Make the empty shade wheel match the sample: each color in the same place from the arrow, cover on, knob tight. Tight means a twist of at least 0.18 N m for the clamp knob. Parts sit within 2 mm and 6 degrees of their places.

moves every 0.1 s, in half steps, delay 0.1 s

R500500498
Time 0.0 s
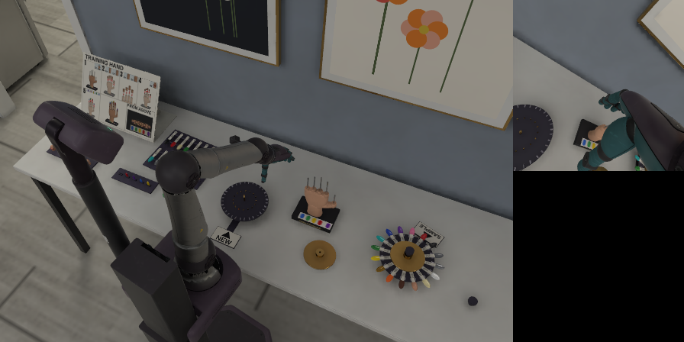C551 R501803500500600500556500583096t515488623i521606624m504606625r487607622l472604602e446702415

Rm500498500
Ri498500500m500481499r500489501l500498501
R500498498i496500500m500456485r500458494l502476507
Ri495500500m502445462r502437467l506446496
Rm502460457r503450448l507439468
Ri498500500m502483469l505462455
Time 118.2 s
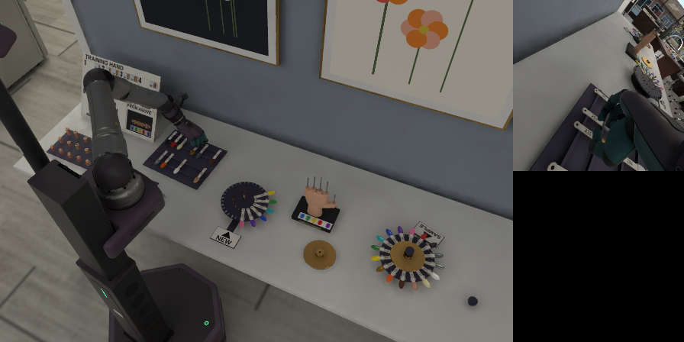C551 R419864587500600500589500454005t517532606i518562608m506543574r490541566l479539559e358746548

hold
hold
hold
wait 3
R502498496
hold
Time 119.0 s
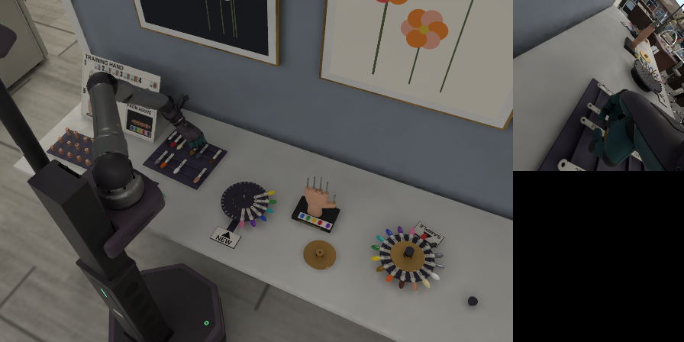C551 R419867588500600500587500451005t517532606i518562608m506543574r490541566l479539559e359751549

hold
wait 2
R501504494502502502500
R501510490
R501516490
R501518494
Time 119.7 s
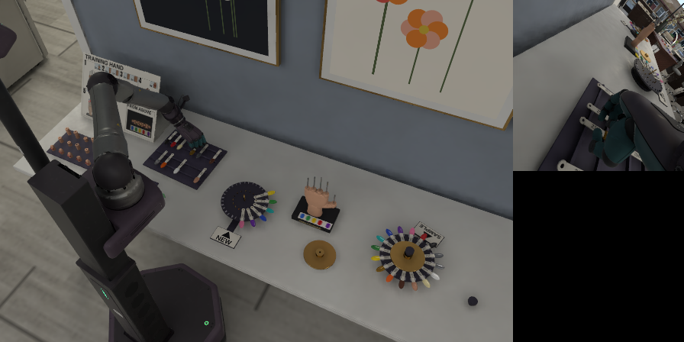C551 R419868587499600500587500450005t517532606i518562608m506543574r490541566l479539559e359751550

R500516496
R500512498
hold
hold
hold
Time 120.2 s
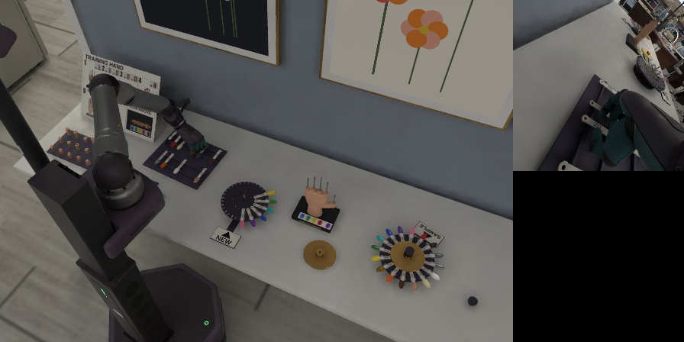C551 R419871587499600500587501450005t517532606i518562608m506543574r490541566l479539559e359753550

Rt500505500i500495500
hold
hold
Ri501495500
Rt500498499i500498499
Rt501500498i501496498m500500498r500500499l500500499
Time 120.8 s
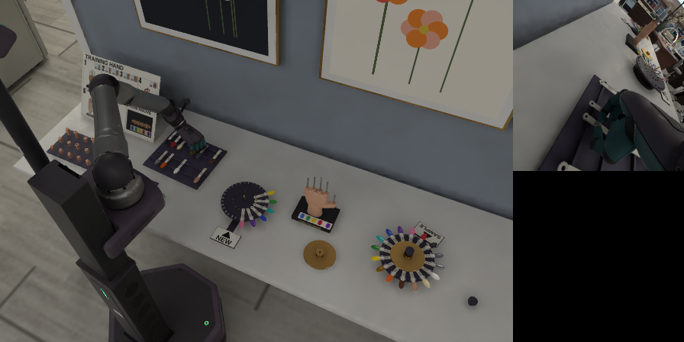C551 R419871587500600500587500450000t517536607i518559608m506543574r490541566l479539559e359753550

Rt501502497i501496497m500500497r500500497l500500497
Rt501503498i501497498m500500497l501500497
Rt500505499i500496499m500500497r500500497
Rm500500497r500500497l501501498
R500496498m500500497l500500498
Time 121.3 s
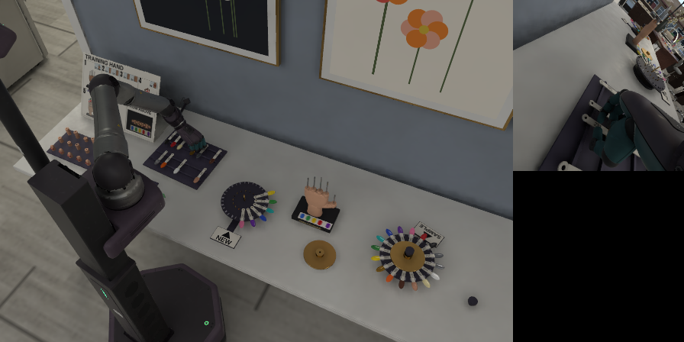C551 R419871587499600500587501450000t518535606i519557607m506543570r490541563l479539556e359753550

R500488496t501505498m500500497r500500497l500500498
R500480496m500500497l500500498
R500470496m500500497r500501497l500501498
R500472498
R500480498m500501498r500501498l500501498
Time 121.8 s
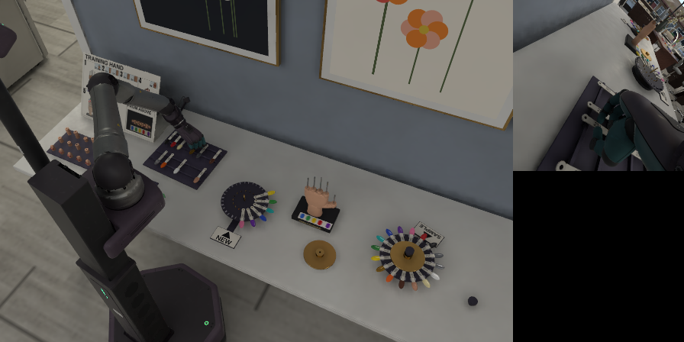C551 R419868586499600500587501450000t517535606i518557608m506543565r490541559l479540553e359751550

R500490498
hold
Rm500501499r500501499l500501500
hold
R500496496
R505486493500494500500
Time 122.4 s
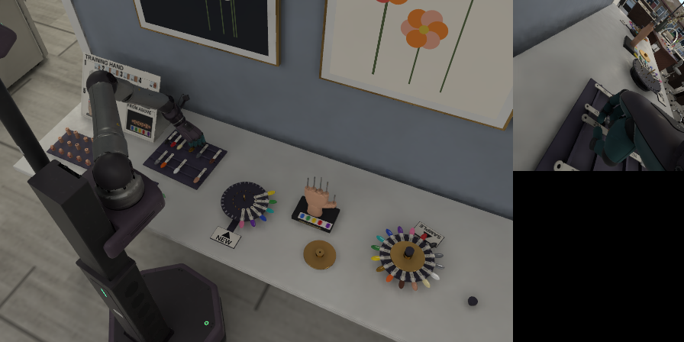C551 R419866587499600500587501450001t517535606i518557608m506545563r490542556l478542551e359749549

R512472487500486500500
R529462473500466500500
R545460457500446500500
R564464439500426500500
R575468428500414500500
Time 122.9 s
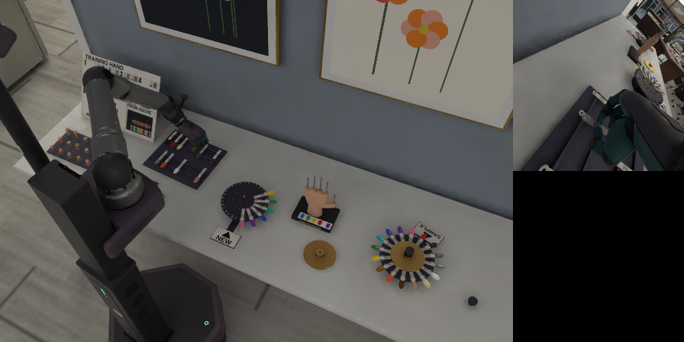C551 R423861583499600500593501464001t518535606i518557608m506545563r490542556l478542551e357742548

R582474423498406500500
R582480421498404500500i501495497r499501499
R580486419498402500500
R580488419500402500500e550530520
R580490419500402500500
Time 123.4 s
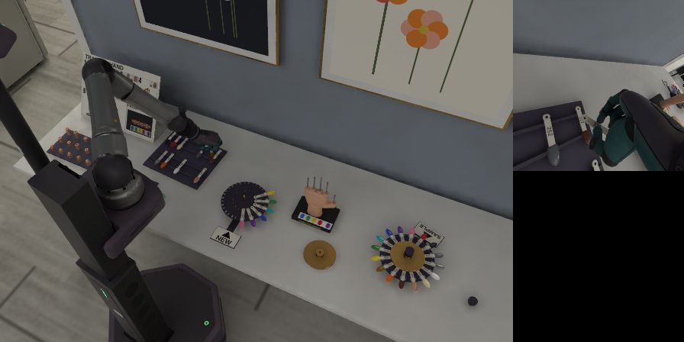C551 R439856568500600498596501529001t518535607i518557608m506545563r490543556l478542551e362734546

R580492419500402500500
R580494419502402500500e611580531
R582496419502402500500e634584524
R584500419502400500500e652586512
R584502419502400500500e659586497
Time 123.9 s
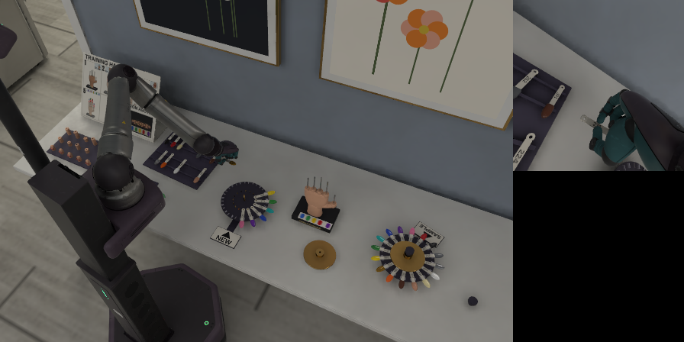C551 R456855552502600498554501584000t518535607i519556608m506545563r489543556l478542551e380746552

R584504417502400500500e661584481
R584504417502402500500t500502499i500498500e655584466
R584508417502402500500t499501502i500498502m500498512r501497510l501497509e649582453
R584510417502402500500t499502502e640578442
R580516423502408500500t499503501e618574439
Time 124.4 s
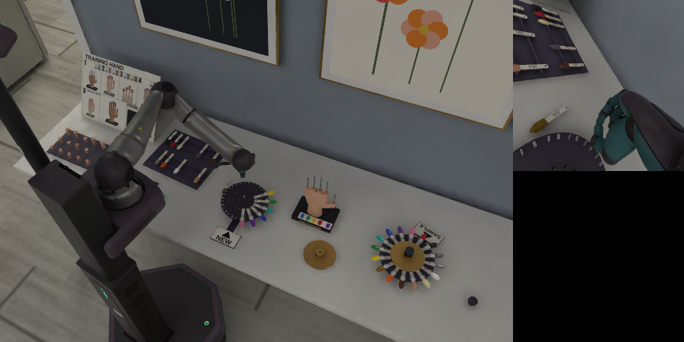C551 R473855536504600500486500599000t518540605i519552607m506544565r490542558l478541553e412763548

R571520432502418500500t500501499e604550438
R550528450502440500500t501503498i501496498m500501499r500500499l500500499e581526447
R530532467502462500500t501505497i501494497m500500497r500500497l501500497
R514524484500482500500m500500497
R505514495m500500497r500500497l501500497
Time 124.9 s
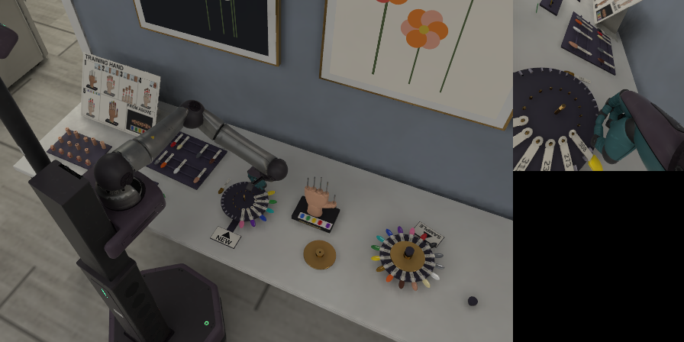C551 R486860523503600503437499578000t518540606i519551608m506543573r491540564l479539559e433773536

Rm500500497r500500497l500500497
Rm500500497
Rm500500497r499500497l500500498
Rm500500497r499500497l500501498
Rm500500497r500501497l500501498
Rm500500497r500501498l500501498
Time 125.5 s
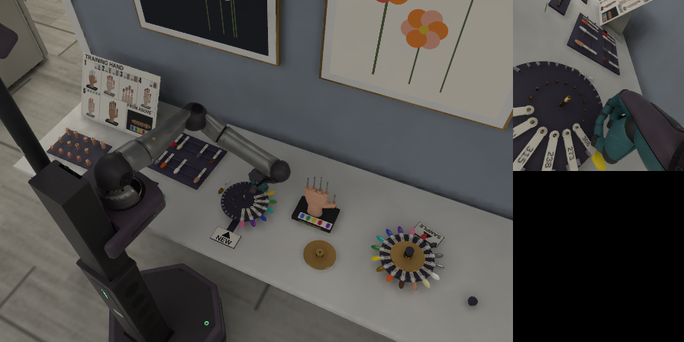C551 R487862523503600503435500576000t517540606i519551608m507543567r490540559l479539554e434774535

Rr500501499
Rm500501498r500501499l500501499
Rr500502499l500501499
Rm500501499l500501499
Rm500501499
hold
Rr499501500
R496496500500504500500t501504498i501497498m500500501r499500500l500500501
R492488501500512500500t500499499i500503499m500498503r500499502l501499503
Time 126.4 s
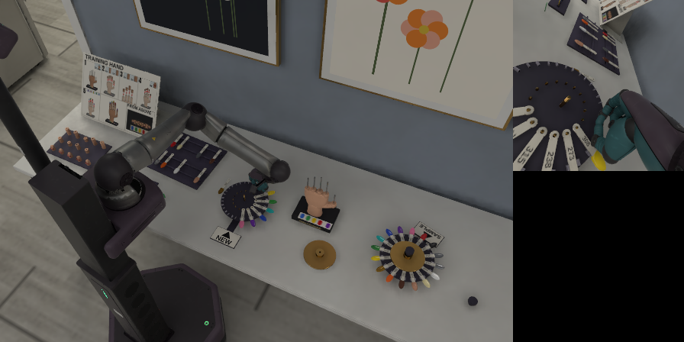C551 R487862523503600503435500576000t517540606i519551608m507545563r490543556l478541551e434774535

R485482504500528500500t500494500i499509500m500500506r500499505l501498507
R477478509500550500500t500491501i498510500m500498508r500498506l500499505
R468478514500572500500t500493501m500499508r500499504l500499503
R458482517500590500500l500500502
R453486519500602502500r500500502e428440544
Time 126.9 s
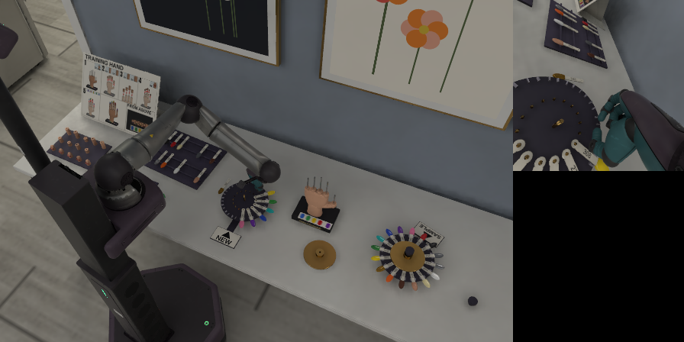C551 R484859524503600502455500589004t517533607i518561608m507543571r490541562l478540557e430769539

R451490518500608502500m499501501r500500502l501500502
R451492518500610502500r500500502
R451494518500610502500r500500502e403432535
R450496518500610502500e394432530
R450500518500610502500e386434525
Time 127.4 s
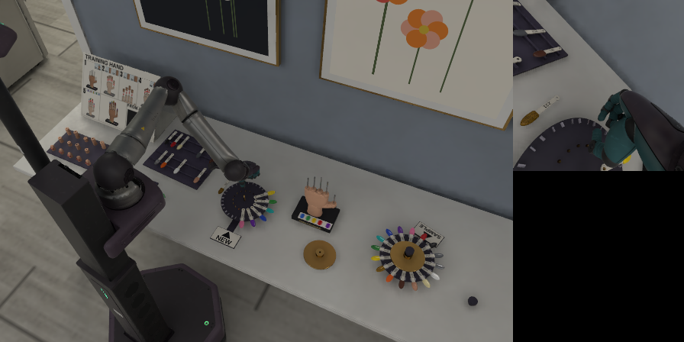C551 R473857529502600500537500593006t517532607i518562608m506543574r490541565l479539559e414755547

R451502520500610500500e383434516
R451504520500610500500e384438508
R453506521500610500500e387446503
R451508518500610500500
R451514518500610500500
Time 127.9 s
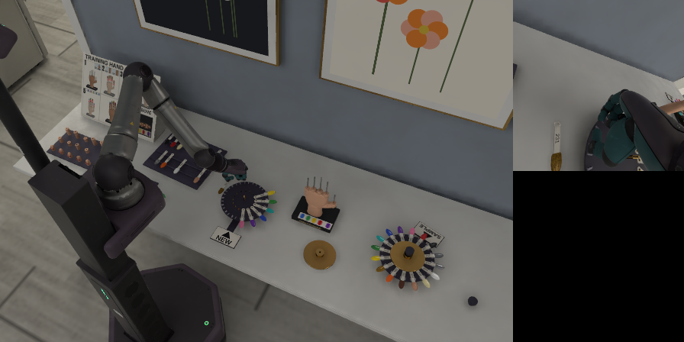C551 R463858533500600499592500539006t517532607i518562608m506543574r490541566l479539559e391742550

R451518520500610500500
R453526521500604500500
R457532521500594500500
R466540516500572500500
R481544510500546500500
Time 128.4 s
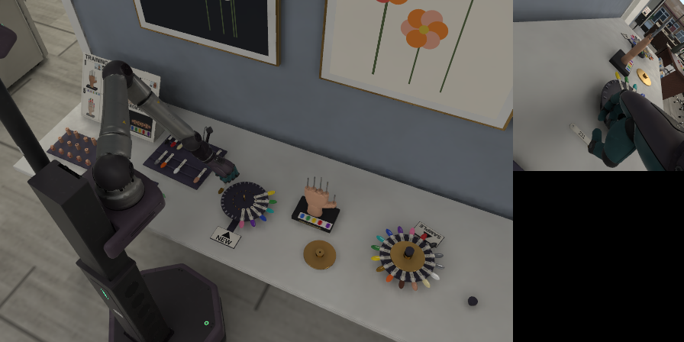C551 R453863537500600500594500465006t517532607i518562608m506543574r490541566l479539559e375740550

R491538505500524500500
hold
hold
hold
hold
hold
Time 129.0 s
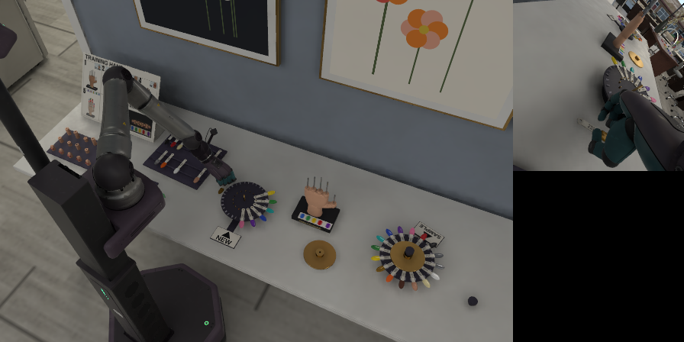C551 R452868538500600500587500451006t517532607i518562608m506543574r490541566l479539559e372747551

hold
R502500498
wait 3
R503506494500502500500
R503514490
R503522490
R503526494500502500500
R500526498
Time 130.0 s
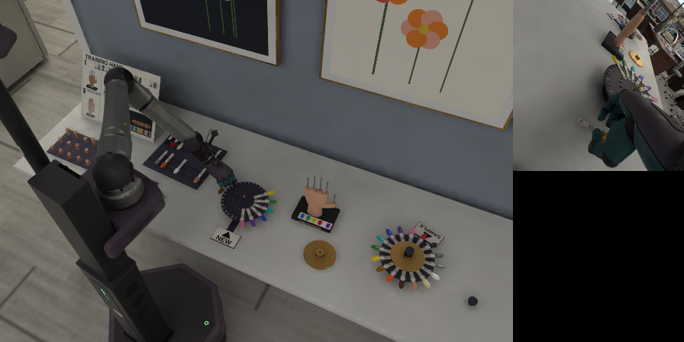C551 R452870538500600500587500451006t517532607i518562608m506543574r490541566l479539559e373749552

R500524496
R501520492
R501514492
hold
R500502496i500501500
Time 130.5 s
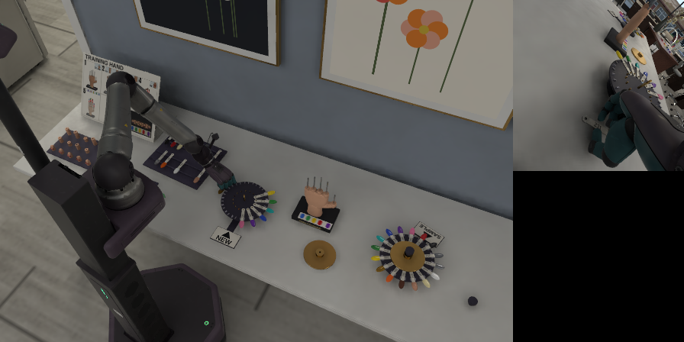C551 R452875538500600500587500450006t517532607i518561608m506543574r490541566l479539559e374753553

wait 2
Rt500505500i500496501
hold
Ri500495500
Ri501495500
R498496500t500497499i500499499
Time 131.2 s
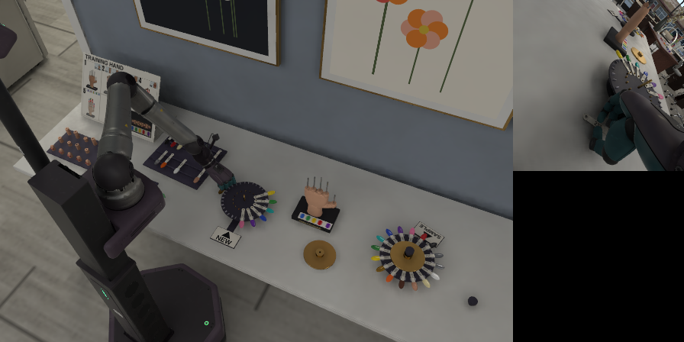C551 R452875537500600500587500450000t518536607i518558608m506543574r490541566l479539559e374753553

R498490500t500500498i500497498m500500499r500500499l500500499
R500480500t500503498i500497498m501500497r500500497l500500497
R500470498i501496498
R500472496m500500497r500500497
R500480496t501505498m500500497r500500497l501501498
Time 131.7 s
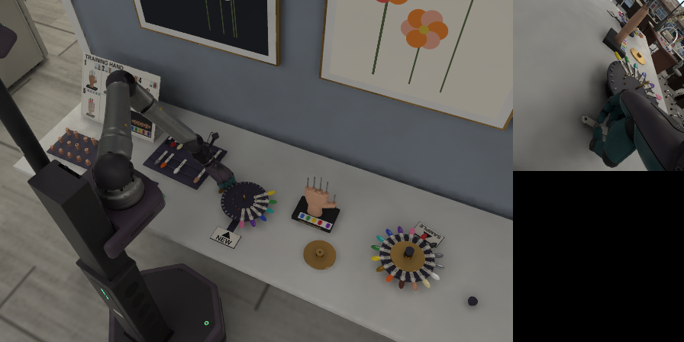C551 R452873538500600500587500450000t517535606i519557607m507544571r490541563l479539557e374751552

Rm500500497l501501498
Rm500500497r500500497l501501498
Ri500496499m500500497l500500498
Rm500500497r500501497l500500498
R500496498
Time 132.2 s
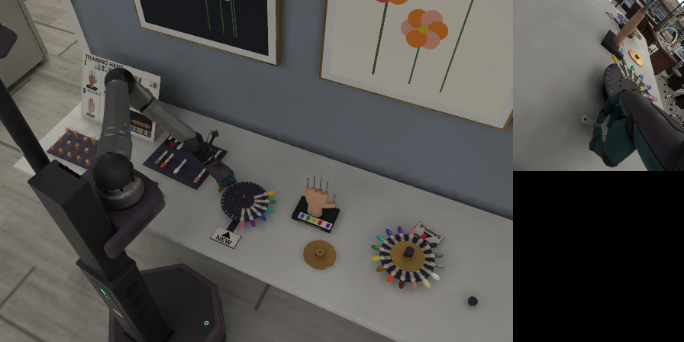C551 R452870537500600500587500450000t518535607i519556607m507544567r490541559l479541554e373749552

R502482498500498500500m500501497r500501498l500501498
R504464498500492500500
R513440495500476500500
R521424490500454502500r499501499
R532420484500430502500
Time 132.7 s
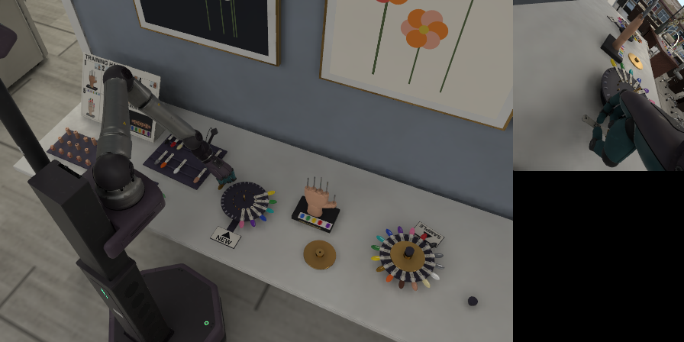C551 R453866537500600500589500454001t518535607i518556608m507545563r490542557l478541551e373744551

R541426481498408500500
R545442479498394500500e568450484
R547454477500388500500e584472490
R547466477500386500500
R545474477500384500500
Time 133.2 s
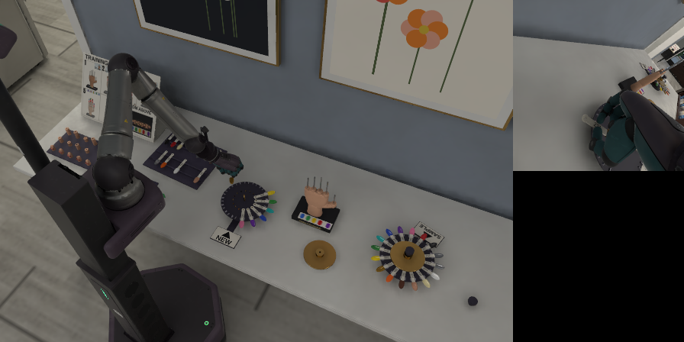C551 R461851534501600498599500515001t518535607i518556608m507545563r490542556l478541551e384730547

R547482477500382500500
R549488476500382500500e629540485
R549494474500382500500t500505497i501495497r500501500e629554479
R550500472502382500500e624564476
R550506472502382500500e618568470
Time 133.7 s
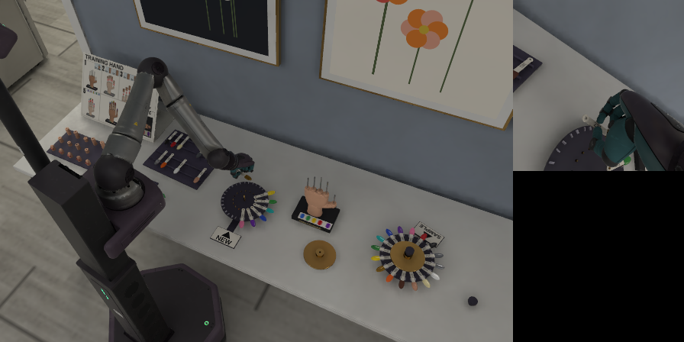C551 R471847530503600498555500584001t518535606i519556608m507545563r490542556l478541551e408735545

R552512472500382500500e609576467
R551520474500382500500e597578463
R549530474500386500500e587586462
R545544477502396500500
R539554480502410500500
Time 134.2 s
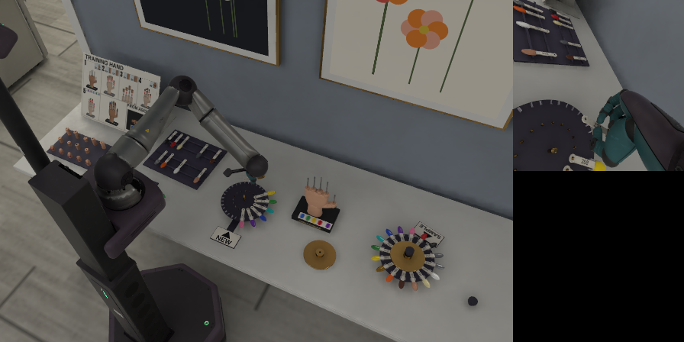C551 R482850525504600501473500596001t517535606i519556608m507545563r490543556l478541551e429750538

R526560487502438500500
R513556491500466500500
R502538496500486500500
R500520498
hold
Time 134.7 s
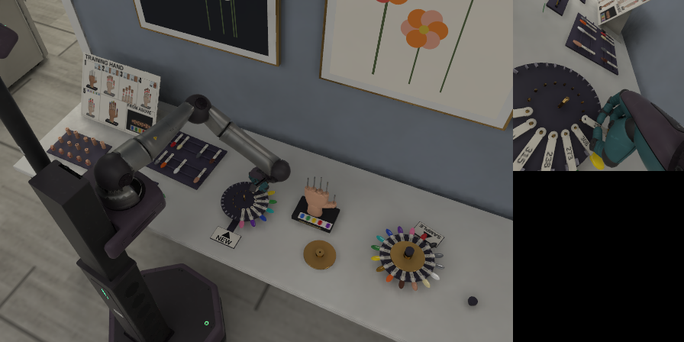C551 R487861523503600503435500576001t517535606i519556608m507545563r490543556l478541551e438764533

hold
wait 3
R498498500
R496498500
hold
hold
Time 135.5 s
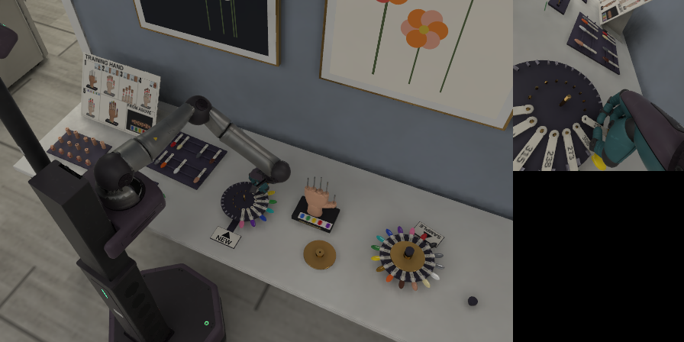C551 R487862523503600503435500576001t517535606i519556608m507545563r490543556l478541551e439764532

hold
R498498498505504495500
R498498496507508489500
R496498496507510489500
R496498498507508493500
R498500500
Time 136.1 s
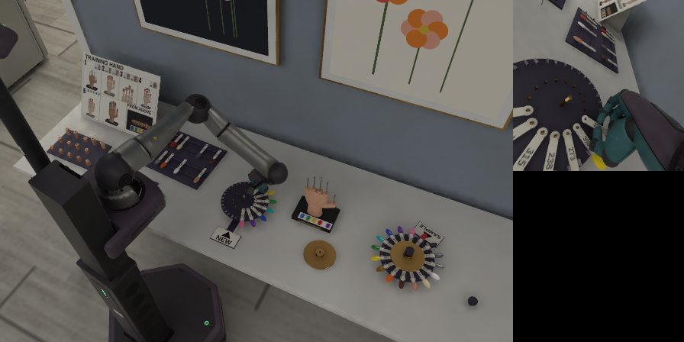C551 R487862522507600506437500578001t517535606i519556608m507545563r490543556l478541551e438763533

R500502500
R500506498500500500500
R498508498498500502500
R498510498495500505500
R500510500493500509500
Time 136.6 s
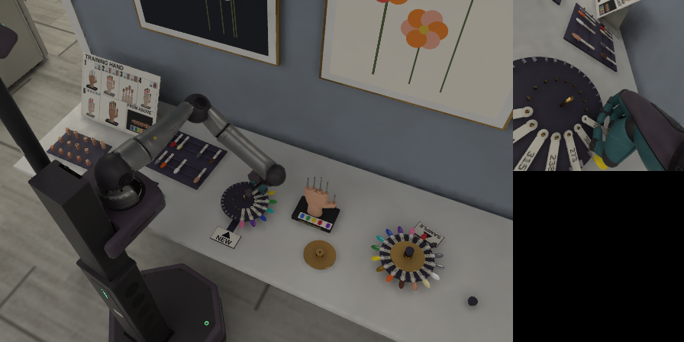C551 R487863523509599507439500579001t517535606i519556608m507545563r490543556l478541551e438763533

R500508500493500507500
hold
R498500498
hold
hold
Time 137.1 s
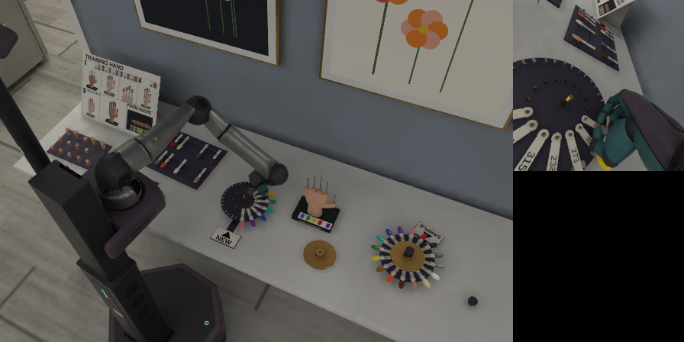C551 R487864523504600503439500579001t517535606i519556608m507545563r490543556l478541551e438765532

hold
Rt501504498i501496498
Rt500501499i500499499
Rt500499500i500501500
Rt500496501i500503500
Ri500504500
Rt500499500i499504500m500500501
R498494500
R498482500
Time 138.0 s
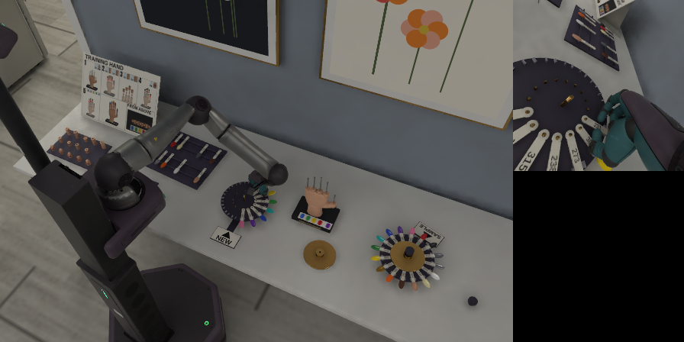C551 R487865523504600503439500579006t517531607i519560607m507545563r490543556l478541551e438765532

R492468503500506500500i500501500m500499503r500499502l500499502
R470464513500524502500m500499506r500500504l500499503
R443468525500546502500m500499507r500499504e447450538
R417474538500566502500m500500506r500497504l501498503e424440549
R400480547500578502500m500500504r500498504l501498503e405432553
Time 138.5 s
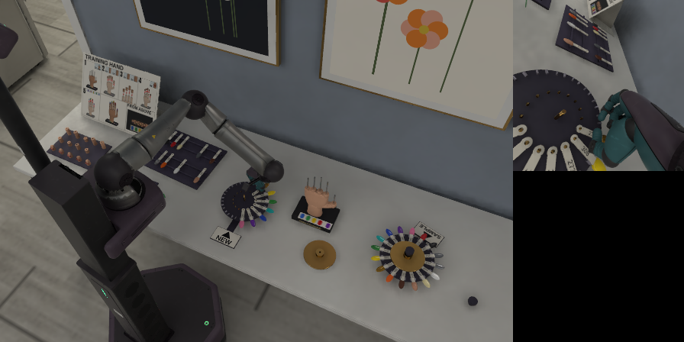C551 R483860524504600503448500585005t517532606i518562608m507543569r490542560l478540554e435759536

R391486550500586502500r500499505l501499503e389426551
R389490551500588502500m500500502r500501503e382426544
R389492551500588502500r500500502l500500502e375426536
R389492549500588502500r500500501e368428527
R389496549500588502500e361432518
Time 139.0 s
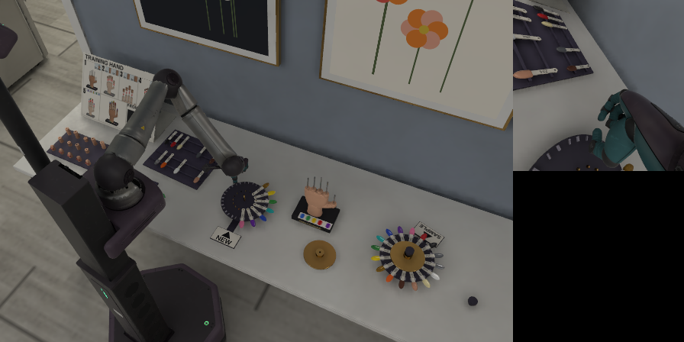C551 R462857535504600500505500600005t517532606i518562608m507543574r490540565l479539558e413744546

R390496547500588502500l500501501e348436510
R390498547500588502500e335446501
R392500548500590500500
R391502550500590500500
R391502550500590500500
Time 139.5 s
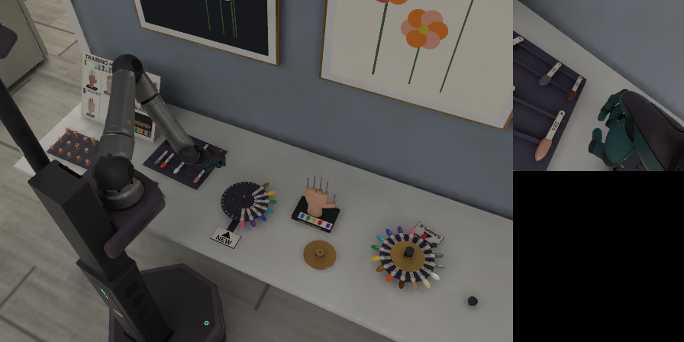C551 R439856546502600499564500577006t517532606i518562608m507543574r490540566l478539560e381732548

R389504549500588500500
R389506551502588500500
R387510553502588500500
R387512555502588500500e309604409
R386514557502588500500e355612418
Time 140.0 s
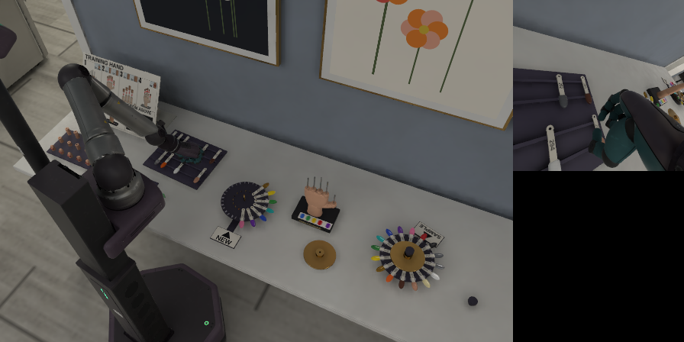C551 R417857556500600498597500522006t517532606i518562608m507543574r490540566l478539560e339735537

R390514558502588498500e408602443
R399520552500582498500e447590468
R412528546500572498500e483574494
R438536533500550498500
R465540522500530498500
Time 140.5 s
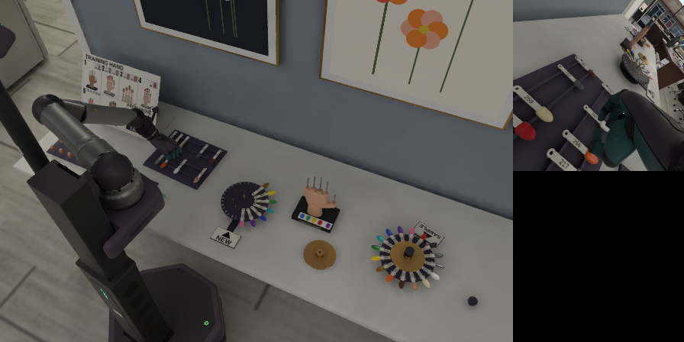C551 R394861567499600500593500462006t517532606i518562608m507543574r490540566l478539560e318755526

R486530512500514500500
hold
hold
hold
hold
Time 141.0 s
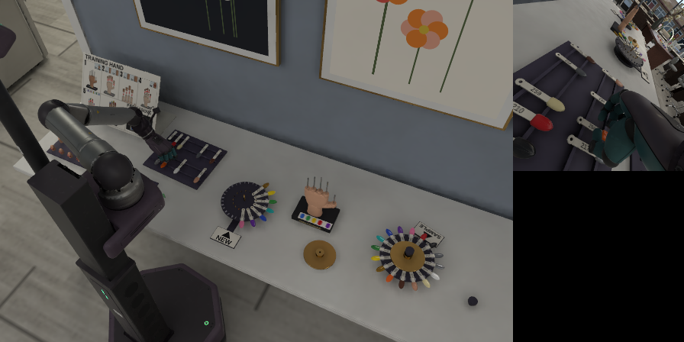C551 R389867570500600500586500450006t517532606i518562608m507543574r490540566l478539560e320761528

hold
hold
R502498498
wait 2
R502504498
R502510500
R502516500
R502518500
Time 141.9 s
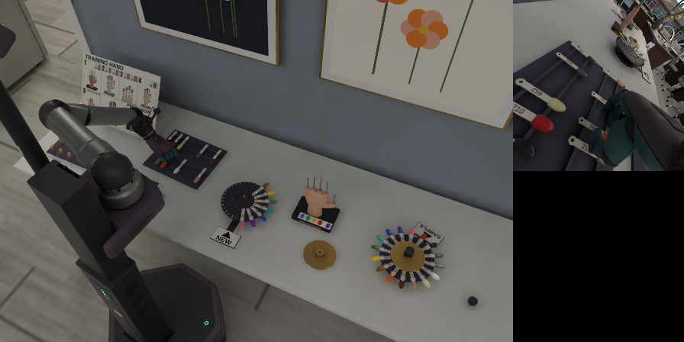C551 R390868570500600500586500450006t517532606i518562608m507543574r490540566l478539560e320761528

R500516500
R500512498
hold
hold
hold
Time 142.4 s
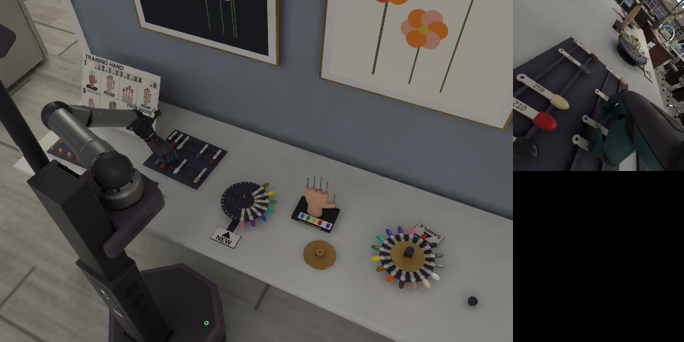C551 R390871570500600500586500450006t517532606i518562608m507543574r490540566l478539560e321764529

Rt500505500i500495500
hold
hold
Ri500495500
Rt500499499i500498499
Rt501501498i501496498m500500497r500500497l501500498
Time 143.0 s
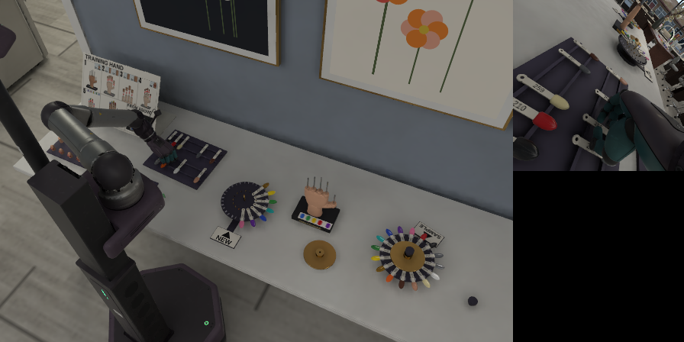C551 R390871570500600500586500450000t517536607i518557609m507543574r490540566l478539560e321764529

Rt501503497i501497497
Rt501505498i501496498m500500497r500500497l501500497
R502496498m500500497r500500497
R502490498m500500497l501500498
R502482498m500500497r500500497l500500498
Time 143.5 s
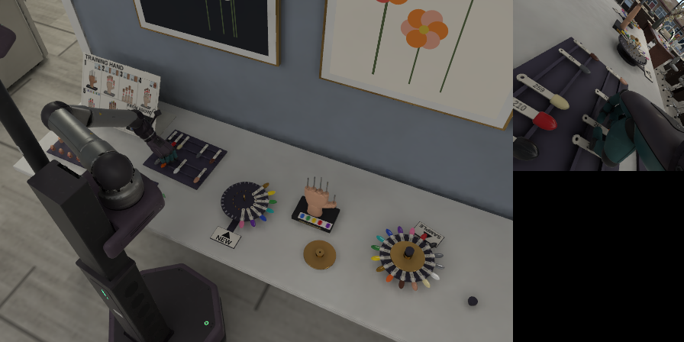C551 R390871570500600500586500450000t518535606i519557608m507543570r490540562l479540556e321764529

R500474498m500500497l500500498
R500470498m500500497r500501497l500500498
R500476498
Rm500500497r500501498l500501498
hold
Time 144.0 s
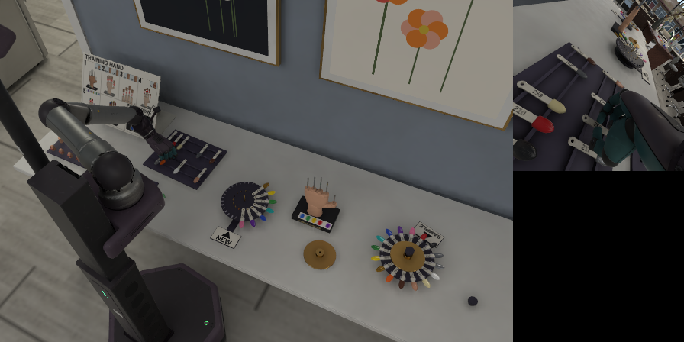C551 R390866570500600500586500450000t518535606i519557608m507543565r490541558l479540553e320760528

hold
R505486495500494500500m500501499r500501499l500501499
R513474491500488500500
R530464483500470500500
R547464475500452500500m500501500r499501499l500501499
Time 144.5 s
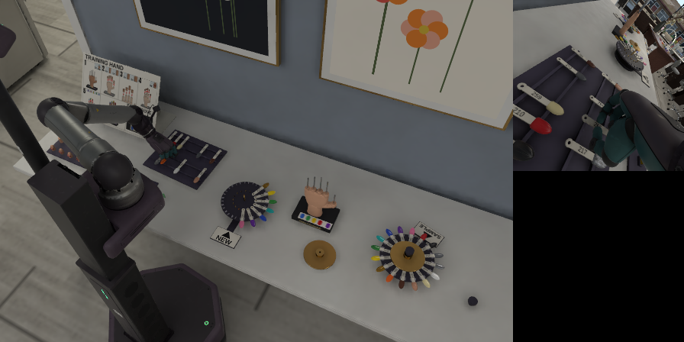C551 R391864570500600500588500453001t518535606i519557608m507544563r490542557l478541552e320758528

R568466466500432500500
R581470459500418500500
R590474454500410500500
R594480453500408500500
R594484453498406498500
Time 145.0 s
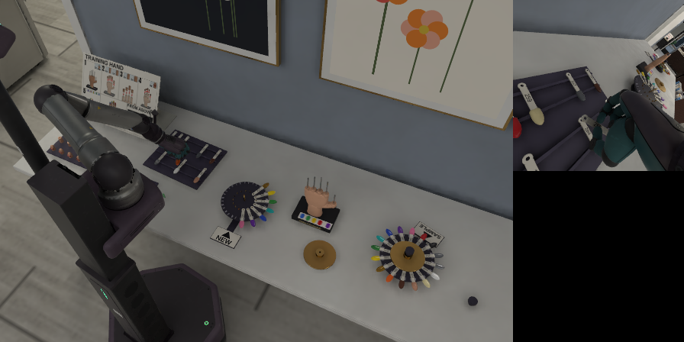C551 R406858563499600499600501503001t518535606i519557608m507545563r489543556l478542551e323745528

R594486455500406498500
R592488455500404498500
R590490456502404500500e721458556
R588492456502404502500e707486539
R588494456502406502500e690508525
